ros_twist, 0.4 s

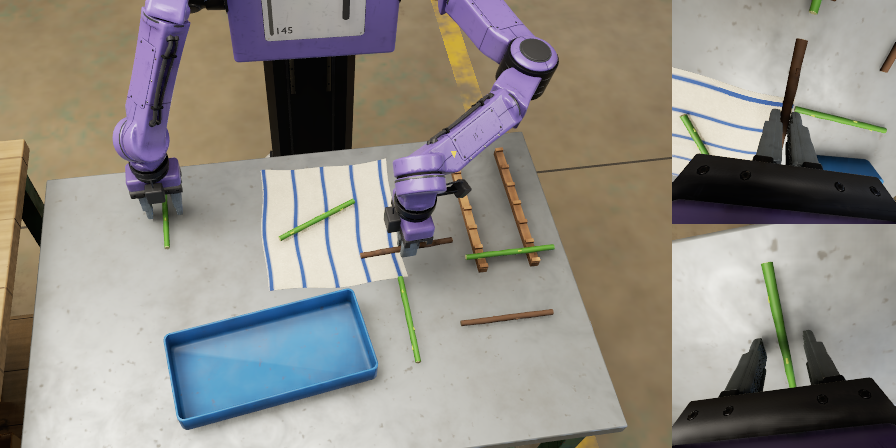R 405 -322 20, 0 0 -100, -7 100 0, 46. L 574 127 82, 0 0 -100, 99 11 0, 11. Base. Camera 1252 -78 1209, -55 6 -84, 10 99 1

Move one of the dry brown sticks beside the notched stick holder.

right_twist: {linear: {x: 0.000, y: -0.001, z: -0.006}, angular: {x: 0.00, y: 0.00, z: 0.00}}
right_gripper: {position: 0.046}
left_twist: {linear: {x: 0.120, y: 0.206, z: -0.023}, angular: {x: 0.00, y: 0.00, z: 0.00}}
left_gripper: {position: 0.000}
cmd_vel: {linear: {x: 0.000, y: 0.000}, angular: {z: 0.000}}
